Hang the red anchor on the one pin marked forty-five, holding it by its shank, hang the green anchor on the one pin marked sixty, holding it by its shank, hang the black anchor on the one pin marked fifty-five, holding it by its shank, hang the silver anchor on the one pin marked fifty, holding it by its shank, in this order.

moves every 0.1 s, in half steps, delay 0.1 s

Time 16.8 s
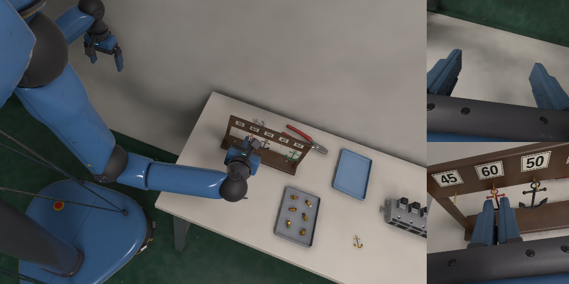C559 R548699374531542585594500466009e450674336 L420709452500600500404500529094e364665398

hold
hold
hold
hold
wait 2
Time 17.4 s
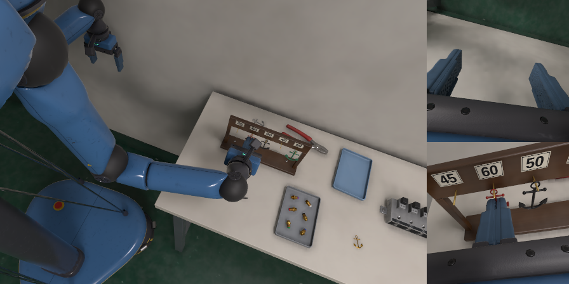C559 R548699374531542585594500466001e450674336 L420709452500600500404500529094e364665398

hold
R499498498
R499496498
R498496494
R496498489
R494500483
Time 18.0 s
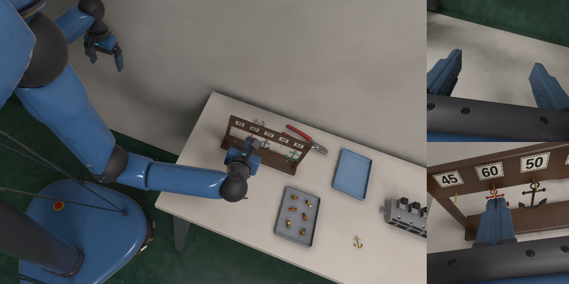C559 R547698373531542585594500466001e450674336 L420709452500600500404500529094e364665398

R490500482
R478500486
R466500495
R458498506
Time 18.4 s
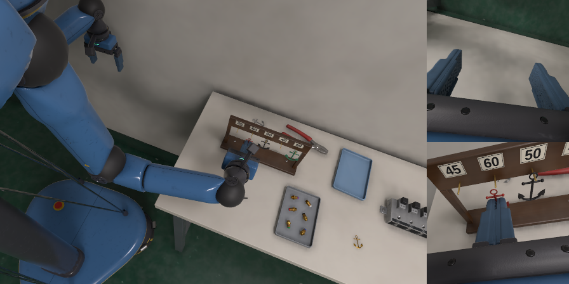C559 R544698370531542585594500466001e446675336 L420709452500600500404500529094e364665398

R455498516
R467500520
R481500519500502500500
R493500509
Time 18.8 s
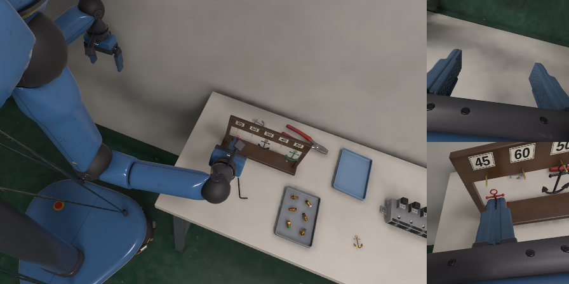C559 R536698373531542585594500466001e438675338 L420709452500600500404500529094e364665398

hold
R500500500
hold
hold
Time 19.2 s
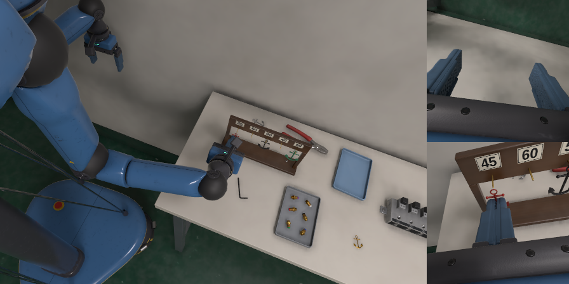C559 R535698374532542585594500465001e438675338 L420709452500600500404500529094e364665398

hold
hold
R501498502
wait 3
R501502504
R503502508
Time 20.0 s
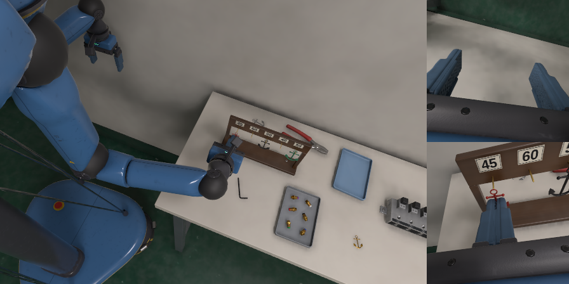C559 R535698375532542585594500465001e438675338 L420709452500600500404500529094e364665398

R504500511
R505500513
R505500513
R504498511
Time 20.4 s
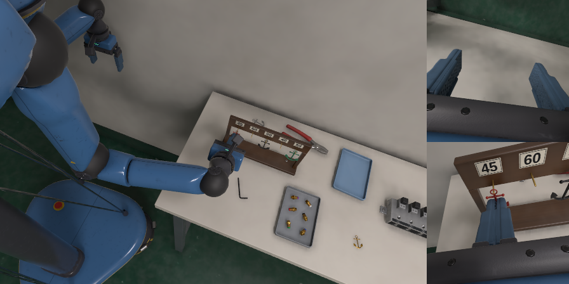C559 R536698377532542585594500465001e438675338 L420709452500600500404500529094e364665398

R503500508
R501502502
hold
hold
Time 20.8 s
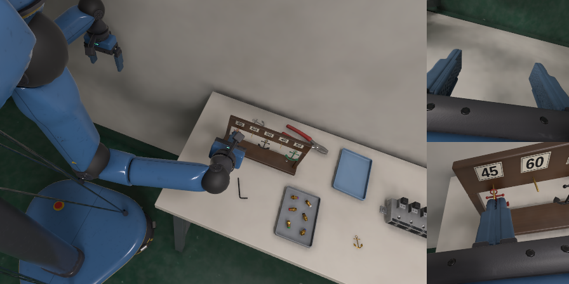C559 R537699379532542585594500465001e439675338 L420709452500600500404500529094e364665398

R500500500500500500510
R500500500500500500508
hold
hold
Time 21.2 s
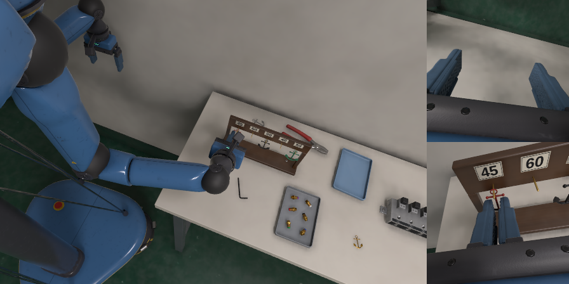C559 R537699379532542585594500465011e439675338 L420709452500600500404500529094e364665398

hold
hold
hold
hold
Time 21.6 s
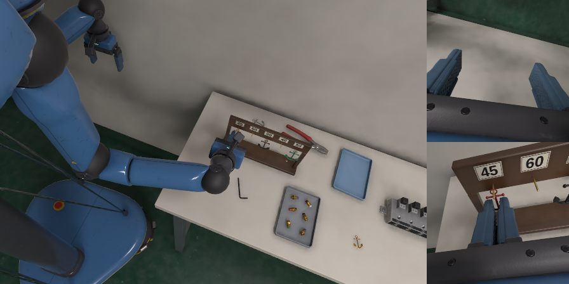C559 R537699379532542585594500465008e439675338 L420709452500600500404500529094e364665398

hold
R498500494
R496500489
R494498483
R495498479
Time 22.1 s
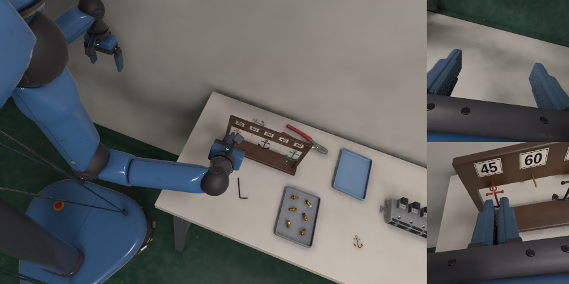C559 R536699376532542585594500465008e438675338 L420709452500600500404500529094e364665398

R503500467
R520502455
R549502447
R572502445
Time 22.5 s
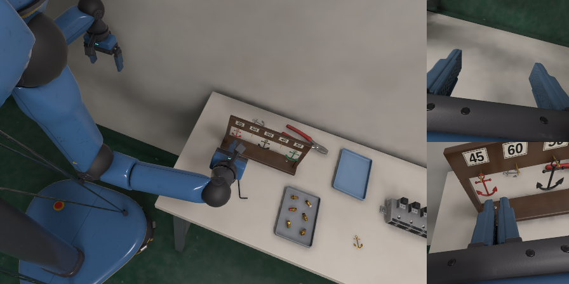C559 R541699367532542585594500465008e445675336 L420709452500600500404500529094e364665398

R586502449
R590502455
R595502462498500501500
R593502469
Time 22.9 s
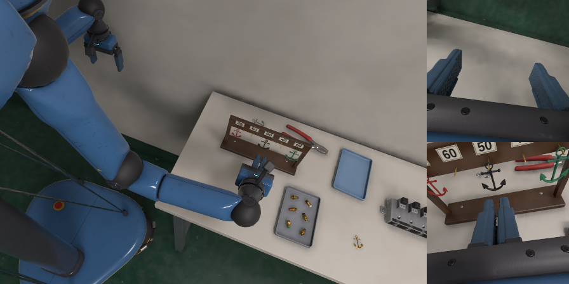C559 R561700357531542585594500466008e466670330 L420709452500600500404500529094e364665398

R584500479
R571500490
R552500503
R532500512
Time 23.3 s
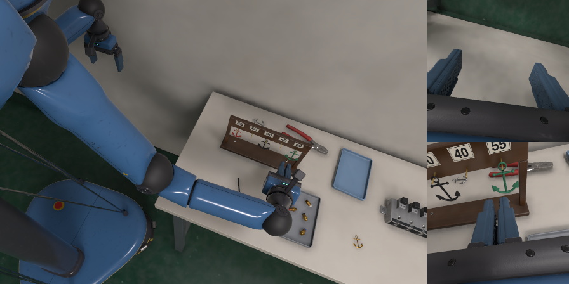C559 R577700355531542585594501466008e482663326 L420709452500600500404500529094e364665398

R514500510
hold
hold
hold
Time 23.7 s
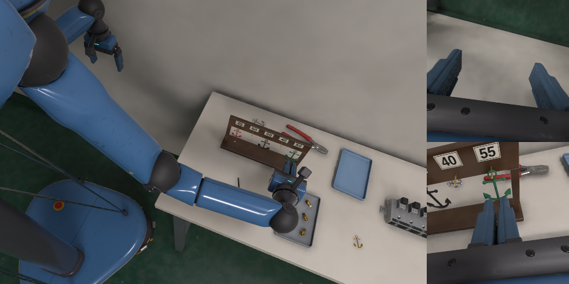C559 R578700356531542585594500465008e484662326 L420709452500600500404500529094e364665398

R505500509
R509498520
R509498525
R508498523
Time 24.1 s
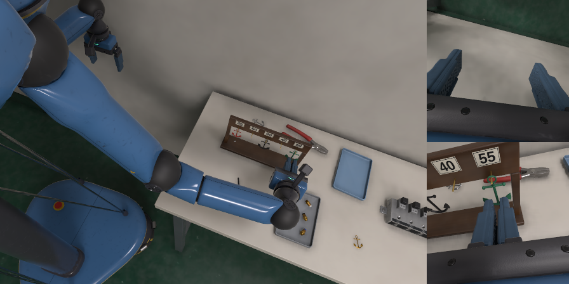C559 R580700360531542585594500465008e485661327 L420709452500600500404500529094e364665398

R506498517
R503500509
R501500504502500499500
hold
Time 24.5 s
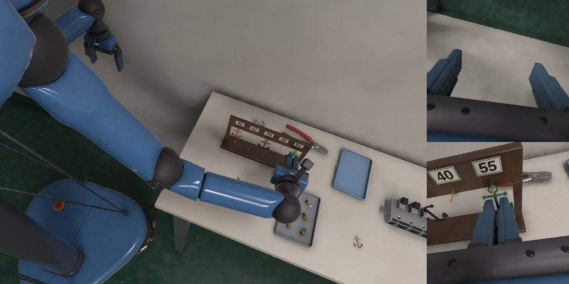C559 R581700362531542585594500465008e485661328 L420709452500600500404500529094e364665398

hold
R500500500500500500492
hold
hold
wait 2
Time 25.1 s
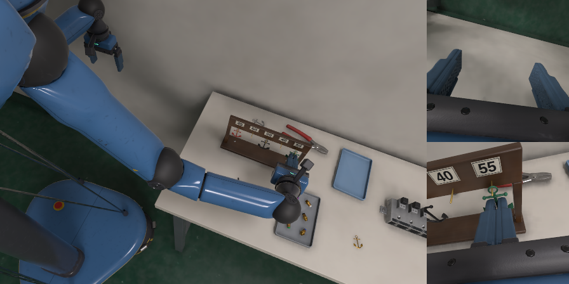C559 R581700362531542585594500465002e486661328 L420709452500600500404500529094e364665398

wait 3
R497496499
R497494499
R496496495
R496498489
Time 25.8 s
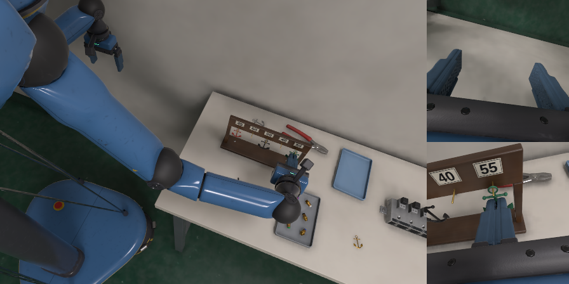C559 R581699362531542585594500465002e485661328 L420709452500600500404500529094e364665398

R494498483
R491498480
R476500479
R456500484
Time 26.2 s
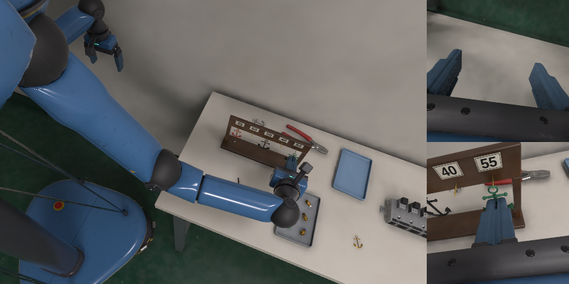C559 R579699358531542585594500465002e482663327 L420709452500600500404500529094e364665398

R432500499
R414498515
R406498529
R409498536500498500500
